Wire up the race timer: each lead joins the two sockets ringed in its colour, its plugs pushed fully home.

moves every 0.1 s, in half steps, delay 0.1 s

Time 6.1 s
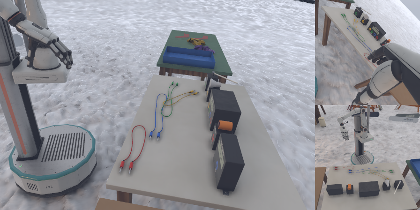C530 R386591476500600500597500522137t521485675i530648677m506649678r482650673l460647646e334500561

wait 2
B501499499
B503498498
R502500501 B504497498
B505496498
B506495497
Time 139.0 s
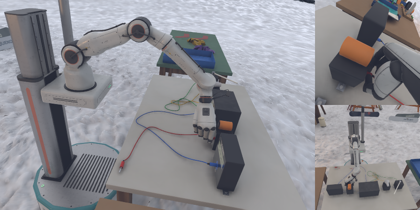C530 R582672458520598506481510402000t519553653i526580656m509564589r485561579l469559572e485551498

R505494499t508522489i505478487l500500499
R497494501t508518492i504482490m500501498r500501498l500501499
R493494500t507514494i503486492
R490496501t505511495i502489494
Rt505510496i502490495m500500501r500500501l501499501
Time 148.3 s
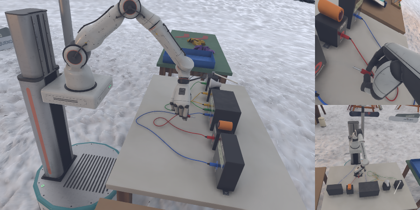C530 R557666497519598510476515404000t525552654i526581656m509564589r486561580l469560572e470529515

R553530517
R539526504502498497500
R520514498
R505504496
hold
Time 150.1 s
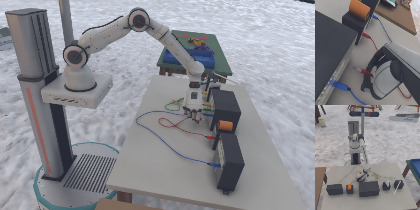C530 R575672500519597511479515404000t525552654i526581656m509564589r486561580l469560572e481543517

R519498495
R516496496
R511498497
R508498498
R505498499
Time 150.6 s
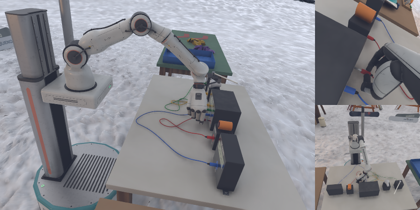C530 R579672499519597511479516404000t525552654i526581656m509564589r486561580l469560572e483547516

R505498499
R504498498
R502498497
hold
hold
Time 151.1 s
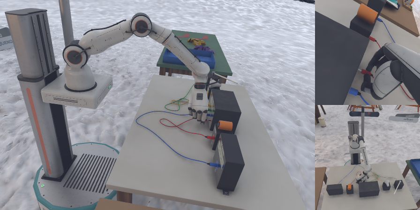C530 R581672499520597511479516404000t524552654i526581656m509564589r486561580l469560572e484548516

R500498500t502513494i502486493l501499500
R505498499t503523488i504478487m500500501r500500501l501499501
R511498497t505529483i506473482
R517498494r499500500
R524496495t505529483i506472481m500500499l500500499
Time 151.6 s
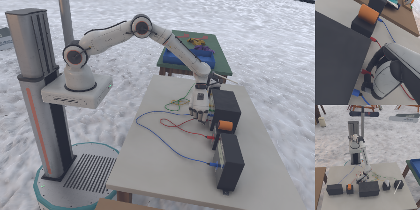C530 R582672498519597511478515404000t523554653i526581656m509564590r486561581l469559573e485550516

R528496495r500501499
R528496495r500501499
R526496494
R527496493499498497500
R526494494
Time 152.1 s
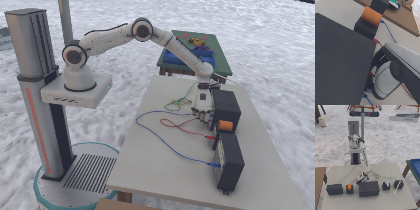C530 R586672498519597511477515404000t517554652i526581656m509564589r486561580l468559572e487554516

R528494495499498497500
R525492496
R521490496499498497500
R518492497500498496500
hold
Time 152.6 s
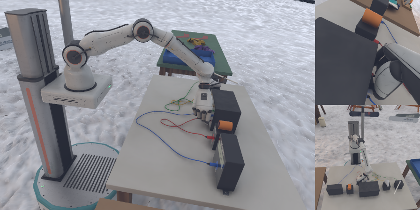C530 R588672498522597510476515404000t517555653i526581656m509564589r486561580l468559572e487555516

R508492498
hold
hold
R511492497
R516492496
R518492497
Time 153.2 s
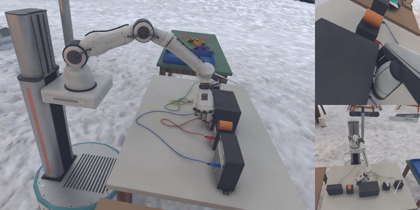C530 R589672498522597510476516404000t517555653i526581656m509564589r486561580l468559572e487555516

R516492496
hold
hold
R511492497t511524487i505474484m500501499r500500499l501501500
R504492498t511520490i505478487r500501498l501501499
R498492499t510516492i504482490m500501498l500501499
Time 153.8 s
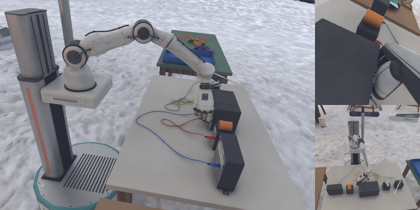C530 R589672498522597510476516404000t517555653i526581656m509564589r486561580l468559572e487556516

R493494500t509513494i503486492m500500499
R493494500t507510496i499488494
Rt504510496i494490494m500500501
Rt504509496r500500501l501499501
R497498501500500500500t504508496i501491495
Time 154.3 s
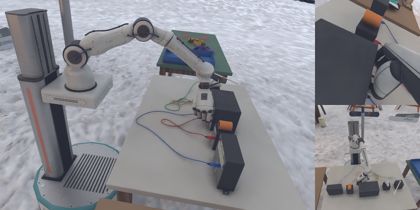C530 R588671498522597510477516404000t521553654i526581657m509565588r486562578l468560571e487553516

hold
Ri501492496
R498498499t502504498i501496498
Rt500501500i501500500
Rt500499500i500501500
R498498499t500498500i500502500
Rt500497500i500502500
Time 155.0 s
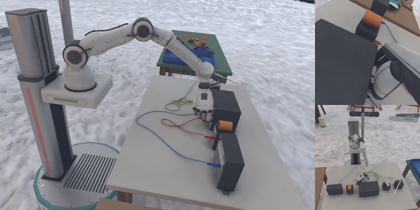C530 R588671498522597510477516404000t522552654i526582657m509565588r486562579l468559572e486553516

Rt500497500i500503500
Rt501494500i499506500m500498506r500497504l501498504
Rt502495500m500499508r500498504
R494488499i499503499m500499508r500497509l501497508
R487474502m500500509r500499506l500499505
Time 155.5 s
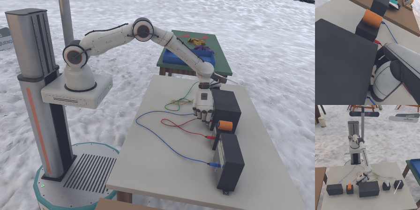C530 R588671498522597510477516404009t523545654i525589657m509563595r486559583l469557575e487554516

R475460504t501500500m500499508l501499504
R460452505m500500503r500500503l501500502
R445444508t501498500i500502500m499500503r500500503l501500502
R432438509r500500503l501500502
R422434511r500500503l500500503
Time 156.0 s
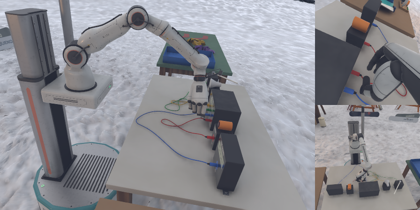C530 R578659500523597510477516404011t524544654i525590656m509563603r486558591l470556582e479540516

R417436512m500499502r500499502
R415438511r500499502l500500502
R415440511
R421446510
R430452510
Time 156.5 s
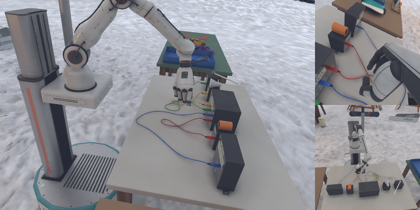C530 R556642503524597510477516404013t524542654i525591656m509562606r486557594l469556585e460519517

R439460509
R448466507
R466478503
R486490501
hold
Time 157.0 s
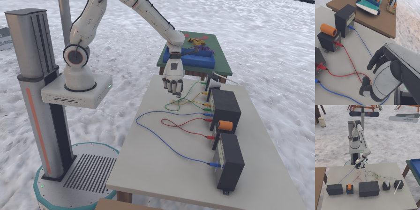C530 R543633505523597510477516404013t524542654i525591656m509562606r486557594l469556585e446510516

hold
R500500500t500501500i499500500
R511510504
R529524510t500503499i500498499m500500498r500500499l501500499
R545540514500498500500t500502500i500498500m500501500r499500500l501500500
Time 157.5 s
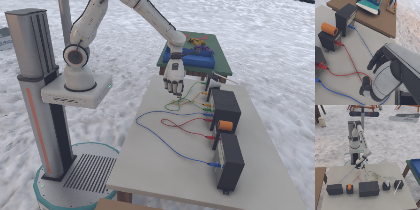C530 R546636506522597510477516404011t525544654i525591656m509562605r486557594l470556585e450512517

R557548517500496500500t500501500i500499500
R569560521497494501500t500503499i500497499m500500498r500500498l500500498
R575566522497492501500t500500501i500498500m500500501r501500500l500500501
R575572522497492501500t500501500m500499500l501500500
R569570517497492501500t500503499i500496499m500500498r500500498l501500498
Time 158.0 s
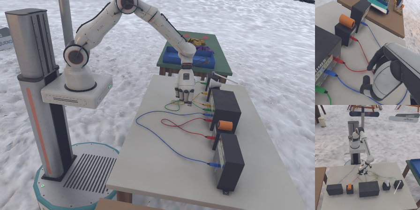C530 R563651511519598510481513403008t525546654i525588656m509562604r486557593l470556584e466525521

R556564511498494499500t500501500i500499500m500500501r499500500l501500500
R544556507499496497500t500503499i500497499m500501499r499500499l500500499
R531546502501496498500t500498501i500501501m500501503r500500502l500500502
R521536500
R510520499m500500502
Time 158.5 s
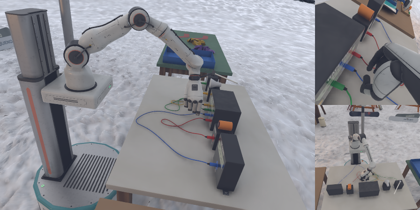C530 R576668514517598509485512402006t525547654i525587656m509562604r486557593l470556584e480543524

hold
hold
hold
R505500496
R512504495
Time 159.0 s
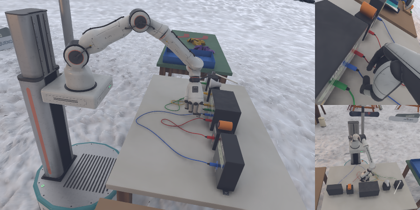C530 R577670514518598509486512402008t524546654i525588657m509562606r486557594l470556585e481545524

R516506496
R518506497
R519504495
R516506496t500503500i500497500
R514504496t500506500i500495500
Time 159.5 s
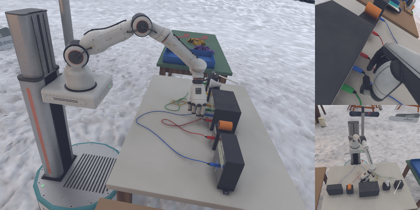C530 R582672513518598509485512402007t525546654i525587657m509562606r486557594l470556585e484550524

R511502497t500505500
R506500497i501495500
R504500498t500503500i501495500
Ri501495500
Rt500503500i500495500
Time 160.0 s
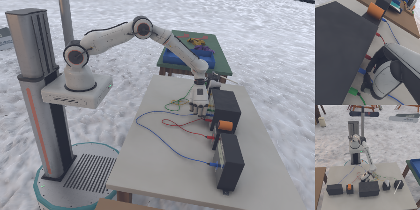C530 R584672513518598509485512402000t524552655i526580657m509562605r486557594l470556585e485553524

R498498499t500504500i500495500
Rt501504500i500499500
Rt501506497i501493496m500500499r500500499l500500499
R499500497t503518491i504482489m500500496r500500496l500500497
Rt505528483i506473481m500499495l501500496
Rt506530481i507471479m500500495r500500496l501501496
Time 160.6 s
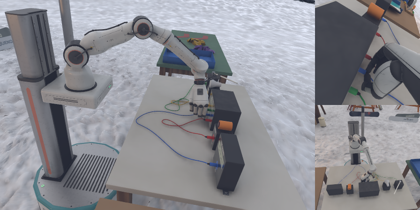C530 R584672513518598509485512402000t524554654i526576657m509561604r486557592l470556584e485553524

Rm500500495r500500496l501501496
R504498498m500500495r500500496
R509498496t505529482i506473480m500500496r500501496l501501497
R516498496m500500496r500501496l500501497
R524496495499498497500m500500496r499501496l500501497
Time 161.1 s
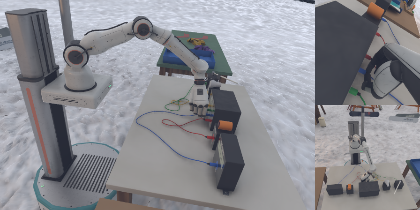C530 R584672513518598509485512402000t523555653i527575656m509561596r486557586l470557578e485553524

R528496495m500500496r499501496l500501497
R531494495499496495500
R528492495499496490500m500502498r500502498l500501498
R528490495500496488500
R528488495499496490500
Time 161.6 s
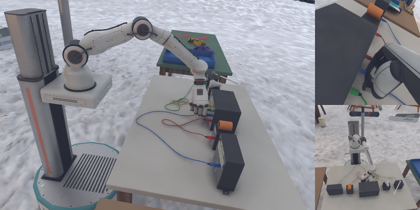C530 R585672513523597508485512402000t522555653i527575656m510563590r486559581l469559573e485552524

R527488497500496493500t507529483m500501499r499502499
R527486497500496496500
R527486497499496497500
hold
hold
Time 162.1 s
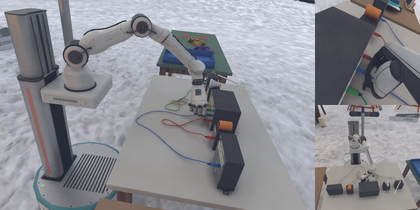C530 R585672513527596507485511402000t522555653i526575656m510564589r485561580l469559573e484551524

R525488496501496498500t507527484i506474481r500501499l500500499
R515488497t506523488i505477485m500500499r500501498l500501499
R505488499t505519490i504481488m500501498
R497488501499498497500t504515493i503484491l500501499
R492490502500500496500t504512495i503487493l501500500
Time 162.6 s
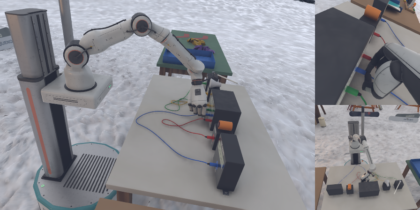C530 R585672513528596507485512402000t523555654i526576657m510565588r486562579l468560572e484550524

R493492500t503511496i502488493m500500501
Rt501510496
Ri500488493m500499501r500500501
Rt501509495i501489493
Rt501509496m500499501l501499501
Rt501503497i501496495m500499505r500499502l502497503
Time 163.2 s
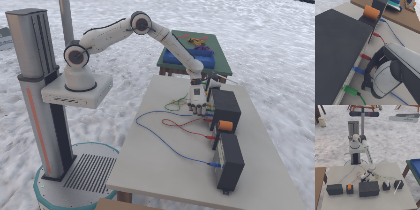C530 R584671513530595507485512402000t524555655i526576658m510564588r486562579l468560572e483548524

R497496501t500495499i499507498m499498510r500497508l501497508
R496496500t500490501i499512499m499497512r500497508l502496509
Rt499490501i498512500m499499511l501498509
Rt500494500r500500503
Rr500500503
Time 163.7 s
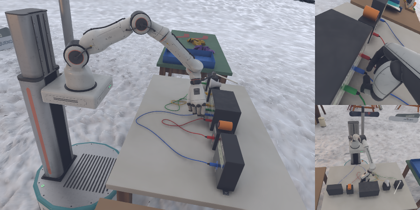C530 R584671513530595507485512402006t524547655i525586656m509561602r486558588l470555581e482547524

Rm500501502r500500503l500501502
Rr500500503
R497494498i500500501
R491482499r500499502
R484468500
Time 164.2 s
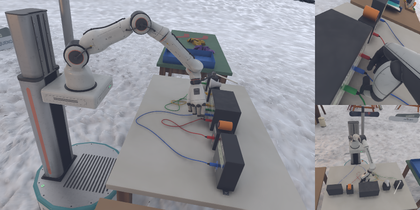C530 R584671513530595507485512402010t524545654i525589656m509562605r486558592l470556585e482547524

R473456503
R460450505t500498500i500501499
R447440509
R437436510
R430436510
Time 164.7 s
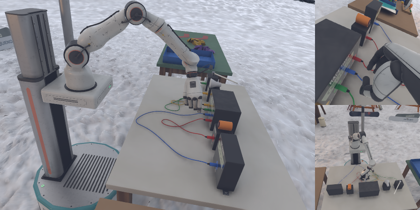C530 R575659515530595507486512402012t524543654i525590656m509562605r486557593l470556585e474534524

R428436509
R428438509
R428442509
R433448508
R442454508
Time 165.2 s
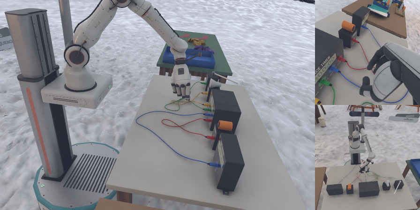C530 R556642517531595507486512402012t524543654i525590656m509562605r486557593l470556585e456517523

R452464507
R463474504
R480486502
hold
hold
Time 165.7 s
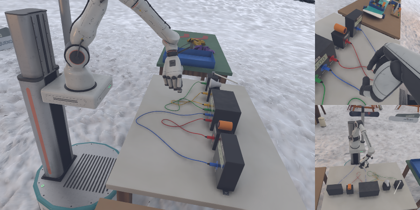C530 R545633519530595507486512402012t524543654i525590656m509562605r486557593l470556585e445510522

hold
hold
hold
hold
hold
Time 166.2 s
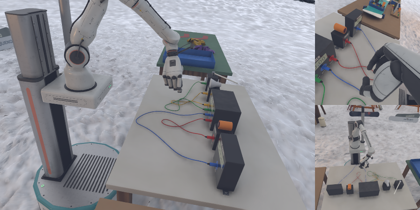C530 R545634519530595507485512402012t524543654i525590656m509562605r486557593l470556585e445510522

hold
hold
hold
hold
hold
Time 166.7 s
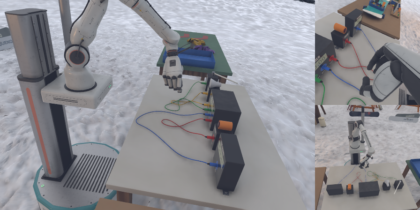C530 R545634519530595507485512402012t524543654i525590656m509562605r486557593l470556585e445510522

done
